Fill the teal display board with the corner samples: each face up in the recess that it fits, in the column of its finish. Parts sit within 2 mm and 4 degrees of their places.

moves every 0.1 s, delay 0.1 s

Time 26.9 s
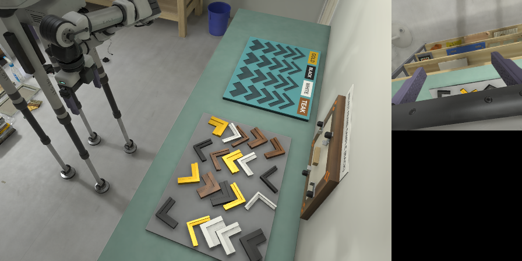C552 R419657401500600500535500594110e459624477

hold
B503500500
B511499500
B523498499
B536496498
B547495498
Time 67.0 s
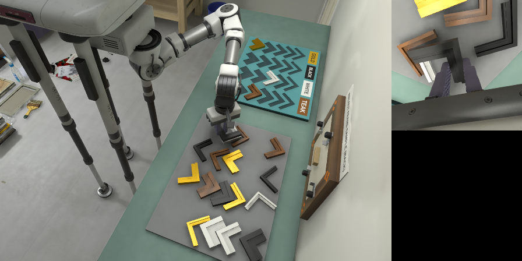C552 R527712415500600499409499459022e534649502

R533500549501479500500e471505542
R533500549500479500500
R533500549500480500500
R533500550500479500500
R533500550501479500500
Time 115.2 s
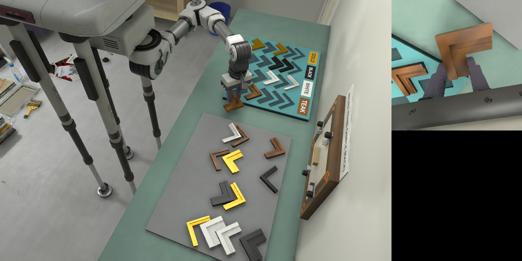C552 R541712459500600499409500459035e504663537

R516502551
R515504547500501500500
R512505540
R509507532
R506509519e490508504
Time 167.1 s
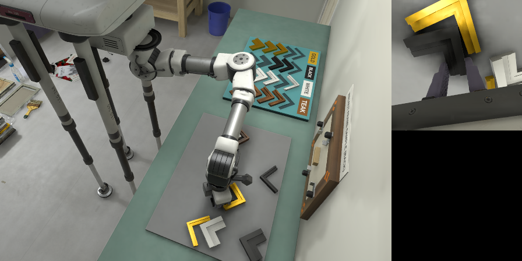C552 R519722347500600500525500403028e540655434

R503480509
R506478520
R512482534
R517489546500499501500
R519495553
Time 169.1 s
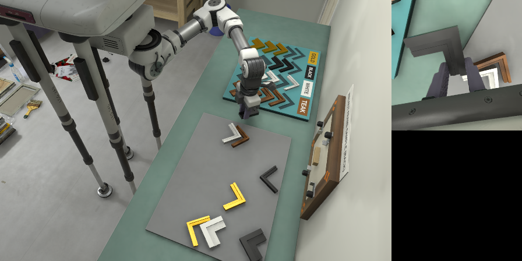C552 R550712437500600499533499406028e521652522

R520500555501499500500e470509528
R520500555501498500500e471509525
R519500555500498500500e472506521
R519500555500498500500e473502518
R519500556e476504515
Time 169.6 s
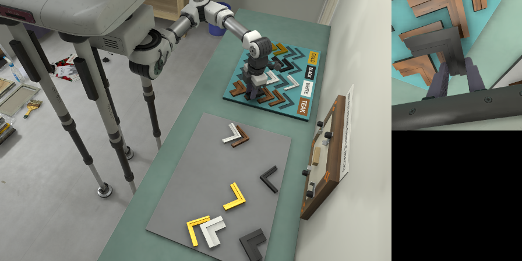C552 R560712464500600499535499406028e505656535

R519500555501499500500
R519500555501499500500
R519500555500498500500
R519500555500498499500
R519500555
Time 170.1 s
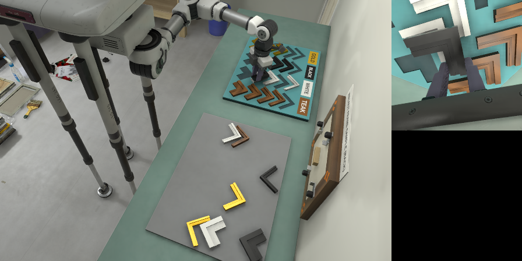C552 R569712492500600499537499407028e495658542

R518501552501499500500
R517503548501498500500
R515506540
R511507532
R507509519
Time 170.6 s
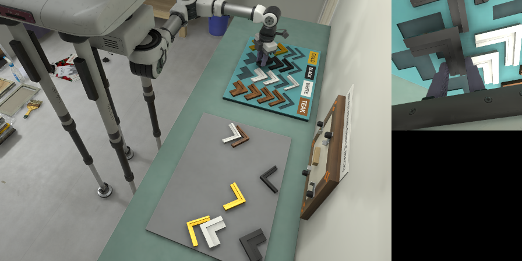C552 R577713515500600499540499408028e493659543

R503510509
R501507502
hold
hold
R500504500500499500500
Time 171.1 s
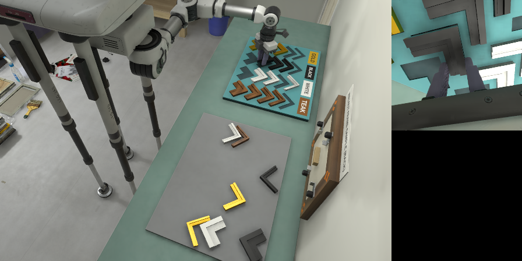C552 R580717522500600500540500408028e493661543

R500508500
R500510500
R500508500
R500506500
R500505500
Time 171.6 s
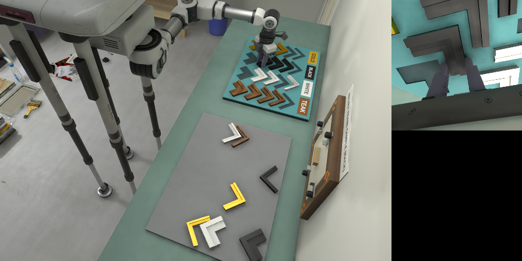C552 R580721522500600500541500409028e493663543

hold
hold
R500502500500500500510
R500502500500500500507
hold
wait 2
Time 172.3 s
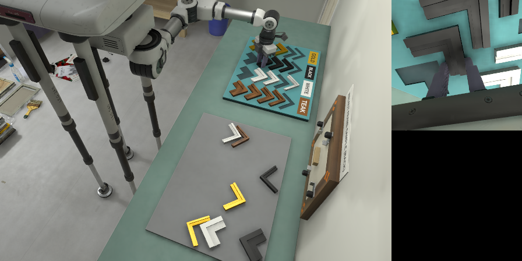C552 R580721522500600500541500409029e493663543

hold
R500497500
R500491500
R498483494
R494476484
R488477471e498492500
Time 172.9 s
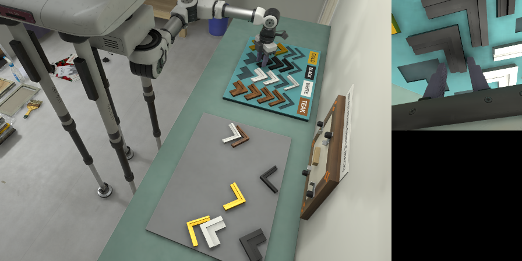C552 R580718521500600500541500409035e493661543

R481484458e496494501
R477492448500500500495
R476496444
R476498444
R475500444499501501500
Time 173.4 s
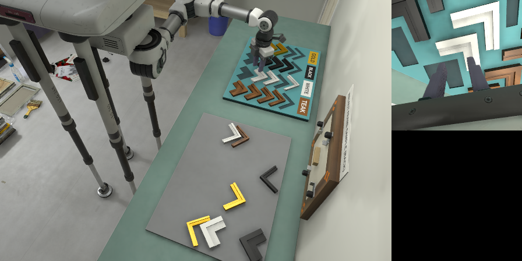C552 R571711501501600500541500409035e492657543

R475500444
R475500444
R476500444
R476501444e524498486
R476501443
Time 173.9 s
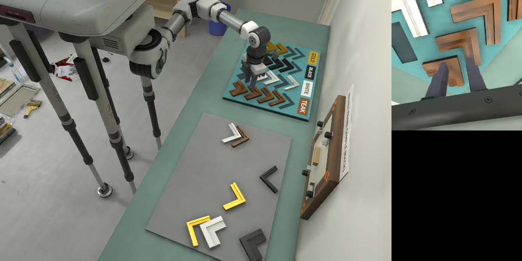C552 R559710476500600500540500408030e498654539

R475500444
R475499444499501500500
R475500444
R476500444
R476501444
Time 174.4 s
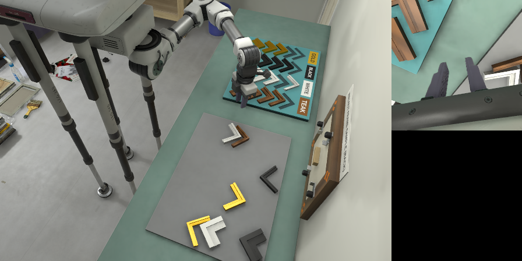C552 R546710445501600500539499408030e513651528

R476501445e535493458
R477502447e533495456
R479503453500501500500e529498458
R483504460
R487505470
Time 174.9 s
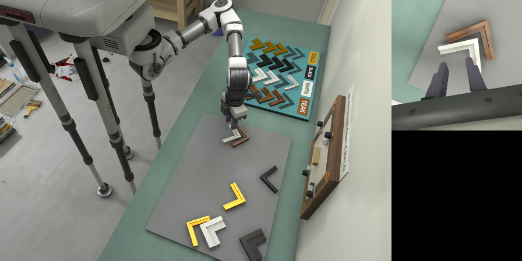C552 R535711420500600500539500408030e530648508

R491505479
R494504488
hold
hold
hold
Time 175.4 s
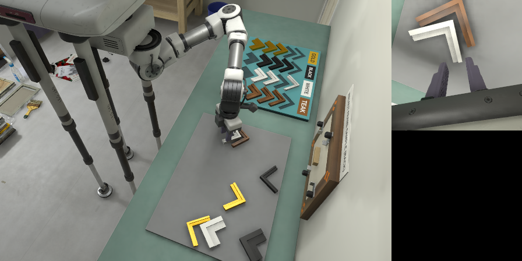C552 R530713408500600500538500408030e535647498

hold
R500505500
R500511500
R500516500
R501517500
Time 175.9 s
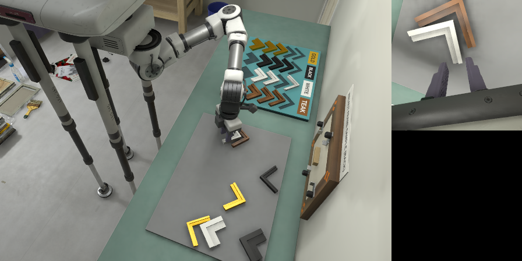C552 R530715409500600500538500408030e535648498

R500515500
R500512501
hold
R500502500
hold
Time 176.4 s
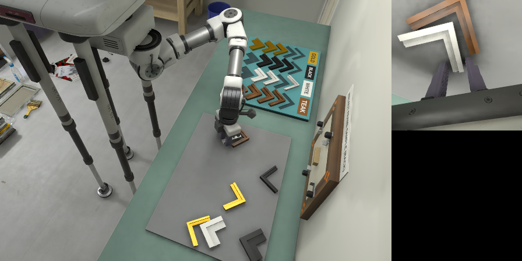C552 R530722409500600500538500408030e536651498

R500500500500500500479
hold
hold
hold
hold
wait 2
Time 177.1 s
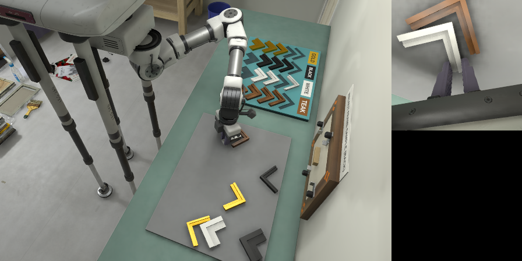C552 R530722409500600500538500408017e536651498

hold
R500493500
R501486501
R508480508
R515479518
R526483532
R534489541
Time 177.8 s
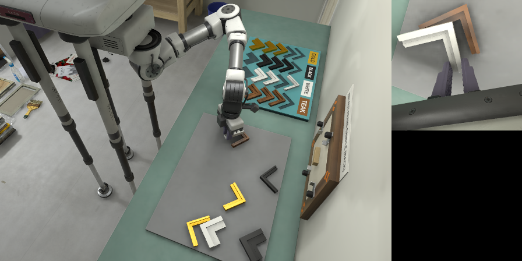C552 R532716411500600500538500408017e534648501

R539495546e477508538
R539499547
R539500547500499500500
R539500548
R539500547
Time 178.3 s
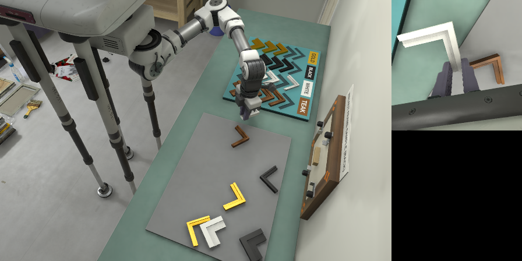C552 R551712434500600499539499408017e522651519

R539500547
R539500547
R539500547
R539500547
R538500547501499499500e496507505
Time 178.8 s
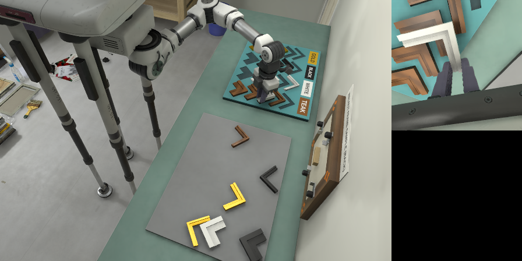C552 R570712457499600499539499408017e515653528

R537501545
R535502542
R530505535
R524507528
R515510517
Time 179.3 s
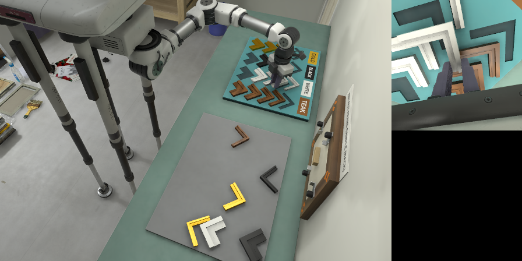C552 R588713479500600499540499408017e514657529

R507510508
R502507502
R500503500500499500500
R500500500
hold
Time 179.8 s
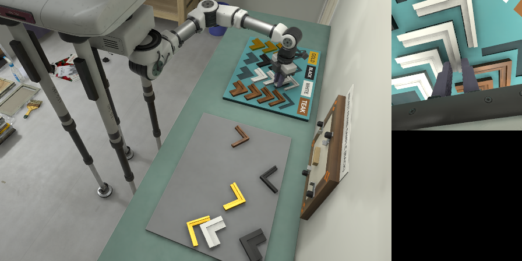C552 R592717484500600499540500408017e515659529

hold
R500504500
R500508500
R500510500
R500508500
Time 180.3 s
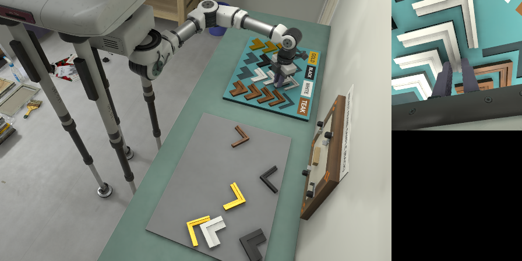C552 R592718484500600499541500409017e515659529

R500506500
R500505500
hold
hold
R500501500500499500510
R500501500500499500507
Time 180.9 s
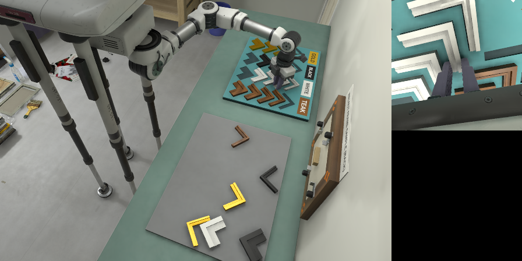C552 R592721484500600499541499409017e515661529

R500501500500500500500
hold
hold
hold
R500499500
R500494500
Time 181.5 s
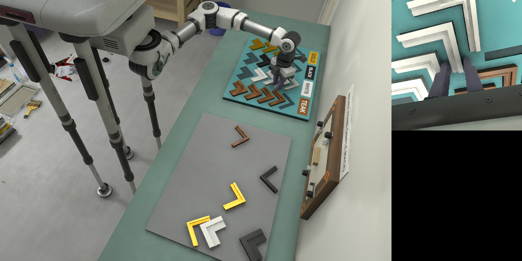C552 R592721484500600499541500409024e515661529

R499488498
R495480492
R490477484
R482480472500499500500
R475487461500498501503
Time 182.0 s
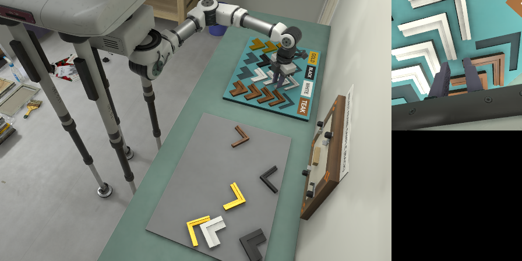C552 R590713480500600500541500409024e515657528

R471494454500498501500
R470497452500498500500
R469498451499498500500e508497492
R469499451e511498489
R470501452500498501500e514498486
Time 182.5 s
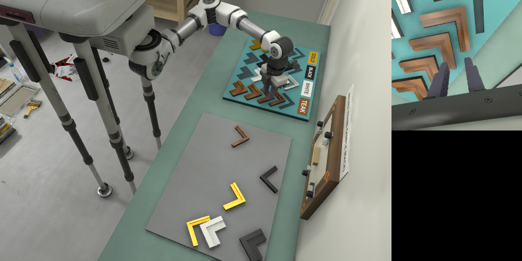C552 R577710459500600500544500410027e517653526

R470501452
R469500452500498500500
R469500452499498500500
R469500452499498500500
R470501452500498500500
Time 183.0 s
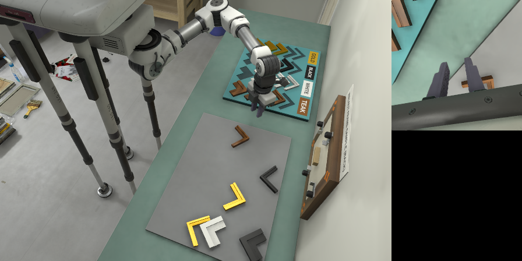C552 R560711433500600499547500412027e524650517

R472502454
R474503458500498500500
R477504465
R481505472499498501500e512503478
R487505480e509505484
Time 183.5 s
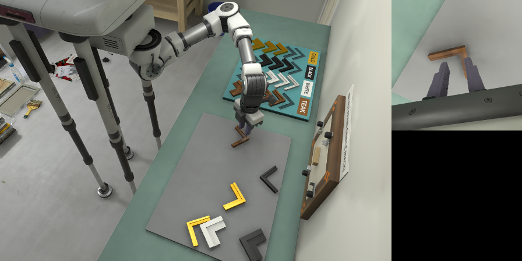C552 R546712412500600500550500413027e533647502

R492504487500499500500e506503489
R496502493
hold
hold
hold
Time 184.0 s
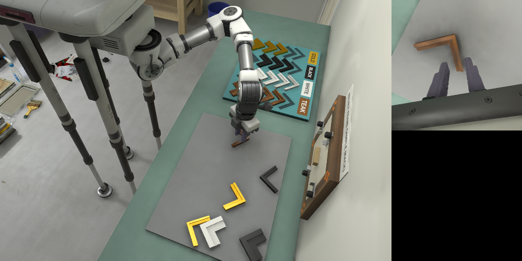C552 R543713407500600500551500414027e536648496

hold
R500506501
R500511501
R500516501
R500517500
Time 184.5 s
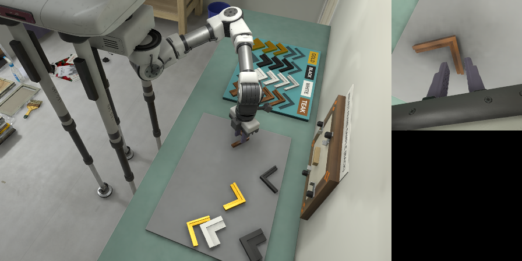C552 R543716407500600500551500414027e536649496

R500516500
R500512500
R500506500
hold
hold
